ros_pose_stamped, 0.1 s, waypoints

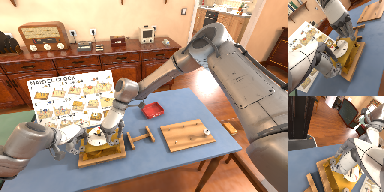R 533 -11 108, -2 1 -100, -61 79 2, 16, tips 15 29 133, 16 74 135, 7 48 68, -11 46 61. L 535 132 109, 4 -1 -100, -79 61 -3, 15, tips 15 -29 134, 17 -73 135, 7 -48 69, -11 -46 62. Base. Camera 139 -23 637, 76 -23 -61, -28 -96 0
right_pose: {position: {x: 0.5329, y: -0.0107, z: 0.1082}, orientation: {x: 0.321, y: -0.947, z: -0.007, w: 0.007}}
right_gripper: {position: 0.0158}
right_thumb: {thumb_x: 0.0150, thumb_y: 0.0288, thumb_z: 0.1335}
right_index: {index_x: 0.0164, index_y: 0.0738, index_z: 0.1354}
right_middle: {middle_x: 0.0073, middle_y: 0.0479, middle_z: 0.0685}
right_ring: {ring_x: -0.0106, ring_y: 0.0455, ring_z: 0.0613}
left_pose: {position: {x: 0.5352, y: 0.1323, z: 0.1087}, orientation: {x: -0.441, y: 0.897, z: -0.011, w: 0.014}}
left_gripper: {position: 0.0152}
left_thumb: {thumb_x: 0.0150, thumb_y: -0.0289, thumb_z: 0.1336}
left_index: {index_x: 0.0172, index_y: -0.0727, index_z: 0.1351}
left_middle: {middle_x: 0.0073, middle_y: -0.0480, middle_z: 0.0686}
left_ring: {ring_x: -0.0108, ring_y: -0.0461, ring_z: 0.0615}
base: {forward: 0.0000, left: 0.0000, turn_left: 0.000}

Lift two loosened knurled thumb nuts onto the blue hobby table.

right_pose: {position: {x: 0.5327, y: -0.0107, z: 0.1085}, orientation: {x: -0.046, y: -0.999, z: -0.016, w: -0.001}}
right_gripper: {position: 0.0183}
right_thumb: {thumb_x: 0.0150, thumb_y: 0.0268, thumb_z: 0.1345}
right_index: {index_x: 0.0164, index_y: 0.0745, index_z: 0.1354}
right_middle: {middle_x: 0.0063, middle_y: 0.0469, middle_z: 0.0790}
right_ring: {ring_x: -0.0106, ring_y: 0.0440, ring_z: 0.0702}
left_pose: {position: {x: 0.5343, y: 0.1333, z: 0.1092}, orientation: {x: -0.094, y: 0.995, z: -0.016, w: 0.003}}
left_gripper: {position: 0.0186}
left_thumb: {thumb_x: 0.0142, thumb_y: -0.0268, thumb_z: 0.1336}
left_index: {index_x: 0.0172, index_y: -0.0742, index_z: 0.1355}
left_middle: {middle_x: 0.0063, middle_y: -0.0473, middle_z: 0.0790}
left_ring: {ring_x: -0.0108, ring_y: -0.0441, ring_z: 0.0695}
base: {forward: -0.0001, left: -0.0002, turn_left: 0.000}
